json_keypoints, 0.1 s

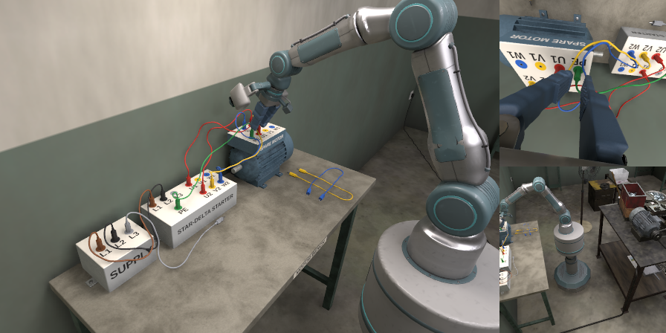R 659 139 260, 40 11 -91, -13 99 7, 19. Base. Camera -196 765 731, 70 -50 -52, -56 -83 4
{"arm": {"points": [611.8, 125.1, 369.0, 661.9, 119.5, 258.4, 656.8, 157.7, 261.0]}, "base": [0.0, 0.0, 0.000]}

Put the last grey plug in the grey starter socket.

{"arm": {"points": [600.8, 133.2, 399.0, 651.0, 127.4, 288.4, 645.3, 165.6, 290.6]}}
